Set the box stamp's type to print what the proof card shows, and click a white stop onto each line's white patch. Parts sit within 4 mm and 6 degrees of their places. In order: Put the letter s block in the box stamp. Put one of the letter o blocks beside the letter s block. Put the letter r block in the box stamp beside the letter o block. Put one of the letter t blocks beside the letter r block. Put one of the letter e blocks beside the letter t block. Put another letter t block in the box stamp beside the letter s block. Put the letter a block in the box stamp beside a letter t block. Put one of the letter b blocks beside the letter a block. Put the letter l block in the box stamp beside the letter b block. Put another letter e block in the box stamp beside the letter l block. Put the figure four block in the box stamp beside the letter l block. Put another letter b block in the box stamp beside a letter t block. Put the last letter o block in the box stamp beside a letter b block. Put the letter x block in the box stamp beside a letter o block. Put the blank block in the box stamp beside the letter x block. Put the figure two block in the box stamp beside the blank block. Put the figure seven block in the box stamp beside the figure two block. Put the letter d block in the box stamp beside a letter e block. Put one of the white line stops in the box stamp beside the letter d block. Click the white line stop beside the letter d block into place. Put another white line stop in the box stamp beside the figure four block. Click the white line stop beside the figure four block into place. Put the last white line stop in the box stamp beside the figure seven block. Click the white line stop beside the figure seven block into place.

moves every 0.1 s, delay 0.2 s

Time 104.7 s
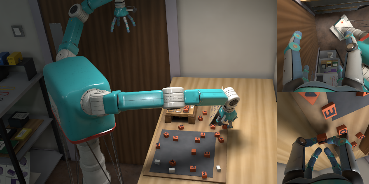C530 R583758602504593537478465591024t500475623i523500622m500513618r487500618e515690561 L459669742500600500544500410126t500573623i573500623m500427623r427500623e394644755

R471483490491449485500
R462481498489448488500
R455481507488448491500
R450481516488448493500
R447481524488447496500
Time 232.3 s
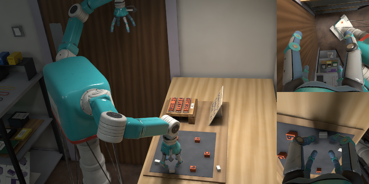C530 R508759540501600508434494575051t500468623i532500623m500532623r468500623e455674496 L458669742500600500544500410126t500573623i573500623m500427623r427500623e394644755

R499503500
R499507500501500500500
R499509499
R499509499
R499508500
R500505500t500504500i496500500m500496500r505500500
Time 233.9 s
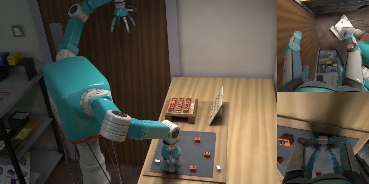C530 R508765540501600509434494575024t500477622i523500622m500515619r486500619e459673497 L458669742500600500544500410126t500573623i573500623m500427623r427500623e394644755

Rm500499500
hold
hold
R500496500
R500492500500499500500
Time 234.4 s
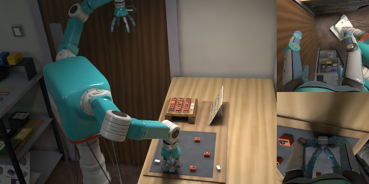C530 R508765540501600509434494575021t500477622i523500622m500511618r489500618e459673497 L458669742500600500544500410126t500573623i573500623m500427623r427500623e394644755

R499489500
R500486501
R502485511500501500500
R505484524
R509483536500501500500
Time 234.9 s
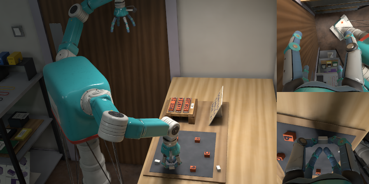C530 R508759542501600509434494575021t500477622i523500622m500511618r489500618e457673497 L458669741500600500544500410126t500573623i573500623m500427623r427500623e394644755

R511483545500502500500
R513483552
R514483558500502500500
R515484563500503500500
R516484565500503500500e549488549
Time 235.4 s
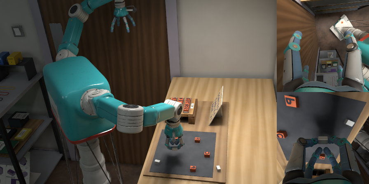C530 R516751567501600509436494577021t500477622i523500622m500511618r489500618e477671507 L458669741500600500544500410126t500573623i573500623m500427623r427500623e394644755

R516485566500503500500
R516486567500503500500
R516488567500503500500
R517488567500503500500
R517489567500503500500
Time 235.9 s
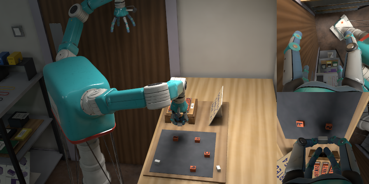C530 R526743604501600508441494580021t500477622i523500622m500511618r489500618e502666535 L458669742500600500544500410126t500573623i573500623m500427623r427500623e394644755

R516491567500503499500e516500566
R515492566500503499500e510502565
R515493564500503499500e505507563
R514497559e501512559
R514500553501502499500
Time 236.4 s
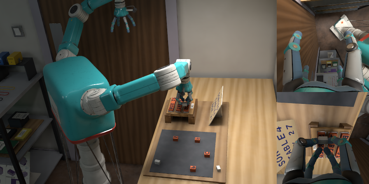C530 R536739637501600507445494583021t500477622i523500622m500511618r489500618e510666564 L458669742500600500544500410126t500573623i573500623m500427623r427500623e394644755

R512502544
R509505535501502499500
R506508523
R503508513
R501504506
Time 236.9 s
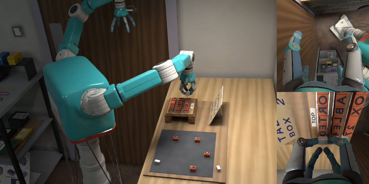C530 R543742662501600508448494585021t500477622i523500622m500511618r489500618e509675595 L459669742500600500544500410126t500573623i573500623m500427623r427500623e394644755

R500501501
R500499499
hold
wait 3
R498498499
hold
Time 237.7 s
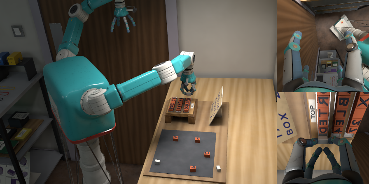C530 R544743664502600508448494585021t500477622i523500622m500511618r489500618e509677596 L459669742500600500544500410126t500573623i573500623m500427623r427500623e394644755

R499498499
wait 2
R500502500
R500505499501501500500
R499508499
R499509499
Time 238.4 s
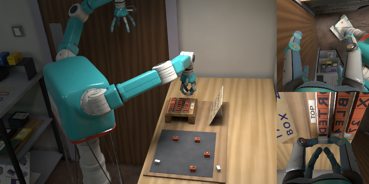C530 R544744664502600508448494585021t500477622i523500622m500511618r489500618e509677596 L458669742500600500544500410126t500573623i573500623m500427623r427500623e394644755

R499509500
R499507500
R500504500
R500501499
hold
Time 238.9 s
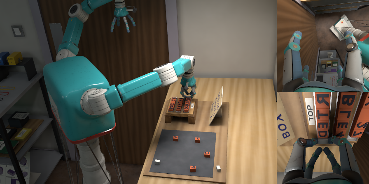C530 R544749664502600509449493586021t500478622i523500622m500511618r489500618e510680596 L459669742500600500544500410126t500573623i573500623m500427623r427500623e394644755

R499499499
hold
hold
R500498501t500506498i491500497
Rt500502499i497500499
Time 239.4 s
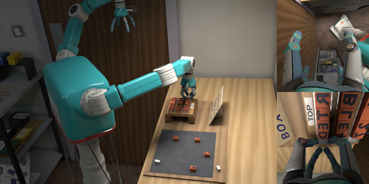C530 R544750663502600509449493586021t500478622i523500622m500511618r489500618e510680596 L459669742500600500544500410126t500573623i573500623m500427623r427500623e394644755

R499498501t500499500i501500500m500501500r499500500
R499497501t500498500i502500500m500502500r498500500
R499496500t500497500i503500500m500504501r496500501
R499494500t500497500m500504501r496500501
R499490499i502500500
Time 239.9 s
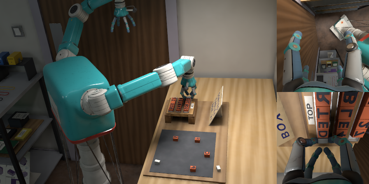C530 R544749664502600509449493586025t500475623i526500623m500513618r487500618e509680597 L459669742500600500544500410126t500573623i573500623m500427623r427500623e394644755

R499487499t500499500i501500500m500506501r494500501
R499489500m500509502r491500502
R499492500499500500500t500503500i496500500m500504504r496500504
R499495497498500500500t500504500r498500503
R499497495497500501500i496500500m500500502r500500502
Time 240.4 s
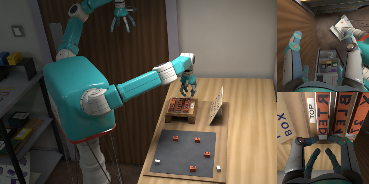C530 R544745664502600508449494586035t500473623i527500623m500521621r479500621e509678597 L459669742500600500544500410126t500573623i573500623m500427623r427500623e394644755

R498499493496500501500t500504501i496500501m500499501r501500501
R497501493495499501500t500500501i499500500m500499500r500500501
R497501494495499500500t500503499i494500498m500493498r506500498
R498501496497500500500t500502500i497500500m500499500r501500500
R498500497t500504498i495500498m500496498r505500498
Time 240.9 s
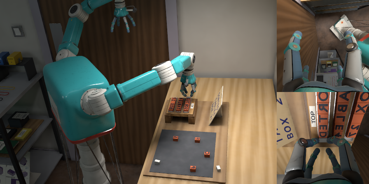C530 R543745661500600502448499586030t500477623i523500623m500521623r479500623e509678598 L459669742500600500544500410126t500573623i573500623m500427623r427500623e394644755

R499500498t500506498i492500497m500493497r507500497
Rt500500501i501500501m500502501r498500501
hold
Rm500506502
Rt500499500
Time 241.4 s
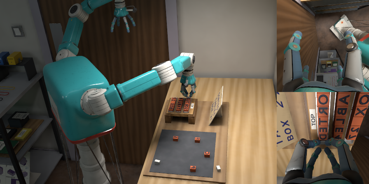C530 R543746660500600500448500586021t500482622i517500622m500516622r484500622e509678598 L459669742500600500544500410126t500573623i573500623m500427623r427500623e394644755

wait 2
Rt500505500i495500500m500496500r504500500
Ri494500500r505500500
R499499500t500505500m500495500r505500500
R499500500t500505500i494500500m500495500r506500500
R499501500t500505500i494500500m500495500r506500500
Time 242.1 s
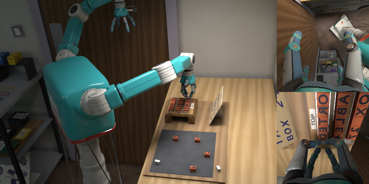C530 R543746660500600500448500586019t500484623i516500624m500517623r484500623e509678598 L459669742500600500544500410126t500573623i573500623m500427623r427500623e394644755

R499501499t500505500i494500500m500495500r506500500
R499501499t500505500i494500500m500495500r506500500
R499502499t500505500i493500499m500495500r506500499
R499504500t500505500i493500499m500495500r506500499
R499508500t500505500m500494500r506500500
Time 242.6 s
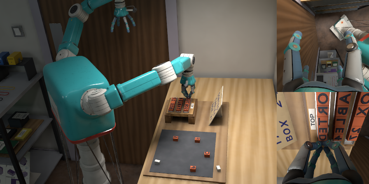C530 R543747660500600500448500586006t500491623i508500624m500510623r491500624e509678598 L458669742500600500544500410126t500573623i573500623m500427623r427500623e394644755

R499513500t500505499m500494499
R499516499i494500497m500495497r505500497
R499517499t500509495i488500494m500489494r511500494
R499518499t500512493i483500490m500484490r516500490
R499518500t500513493i482500490m500484491r517500490
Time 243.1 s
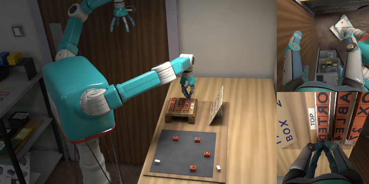C530 R543747660501600501449500586002t500493624i506500624m500508624r493500624e509679598 L458668741500600500544500410126t500573623i573500623m500427623r427500623e394644755

R499519500i483500490
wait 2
R501498500
R499495500
R499489500t500512493
R498483496500501500500i484500491r515500491
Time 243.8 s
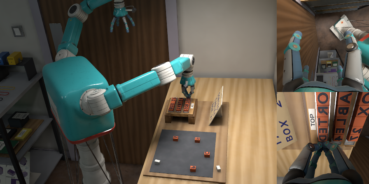C530 R543747660501600500448501586000t500494624i506500624m500507624r494500624e509679598 L458669741500600500544500410126t500573623i573500623m500427623r427500623e394644755

R501482484500503500500t500503496i493500495m500494495r506500495
R505486470500506500500t500486499i512500499m500512499r488500499
R510490454500510500500t500477499i525500499m500524499r475500499
R510494443500513500500t500477500i525500500m500524500r475500500
R510499436500516501500
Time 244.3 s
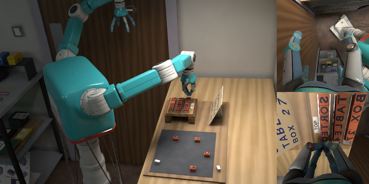C530 R544741654500600499453501588004t500491623i507500623m500509623r493500623e510674591 L458669742500600500544500410126t500573623i573500623m500427623r427500623e394644755

R512502433500518501500t500493500
R513505431500520500500i504500500
R512506431500521500500
R512508431500522501500
R512509431500523501500
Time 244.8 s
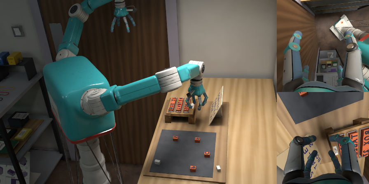C530 R549741619500600500482500598051t500468623i531500623m500532623r468500623e511668561 L459669742500600500544500410126t500573623i573500623m500427623r427500623e394644755

R512510431500523500500
R512511432499523500500e486502464
R512512432499523501500e487503470
R513512433500522501500
R513514433500520500500
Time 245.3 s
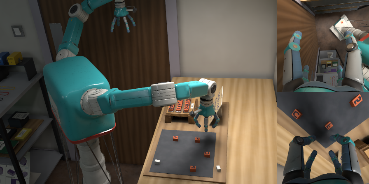C530 R555748577499600500530500595052t500468623i532500623m500532623r468500623e502670533 L458669741500600500544500410126t500573623i573500623m500427623r427500623e394644755

R512515434499517500500
R511514440499515500500
R509512448500513500500
R507511462500509499500
R504509476500505499500
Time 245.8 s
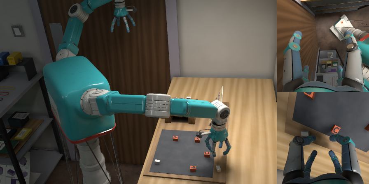C530 R561756542498600501560501580052t500468623i532500623m500533623r468500623e497676523 L458669742500600500544500410126t500573623i573500623m500427623r427500623e394644755

R502504488
hold
hold
hold
hold
